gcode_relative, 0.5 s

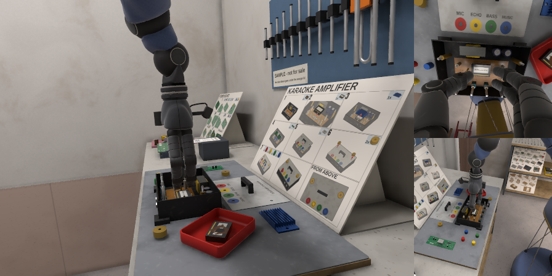R 622 -67 76, 0 0 -100, -26 -97 0, 39, tips 0 -32 177, 15 30 178, -15 30 178. Base. Camera 419 -614 252, 45 88 -16, 88 -46 -7

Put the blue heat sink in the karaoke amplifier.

G91 G1 X41.5 Y-79.9 Z25.6 A0.1 B-0.1 C0.0 S40.6
